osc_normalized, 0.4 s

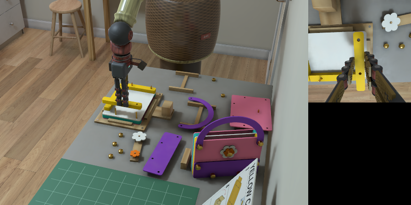R 458 -615 106, 0 1 -100, 65 -76 -1, 23. Base. Camera 1582 -1210 973, -69 45 -57, 55 84 0

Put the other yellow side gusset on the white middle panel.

[0.041, -0.047, -0.081, 0.000, 0.000, 0.000, 0.69, 0.000, 0.000, 0.000]
